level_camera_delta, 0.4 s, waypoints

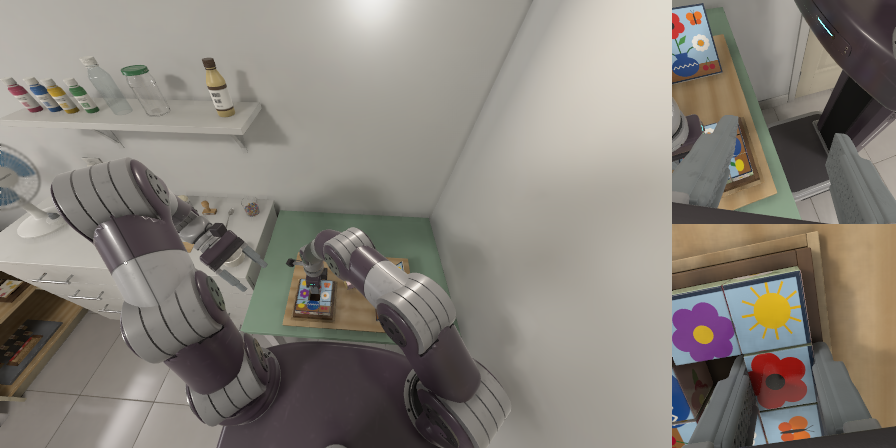R -76 821 396, 0 100 0, 7 0 100, 41. L -218 530 283, 70 60 -37, -51 7 -85, 66. Base. Camera 872, 0 75 66, 100 0 0

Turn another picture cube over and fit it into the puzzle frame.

R500500500500500500515 L500500500 B500500500
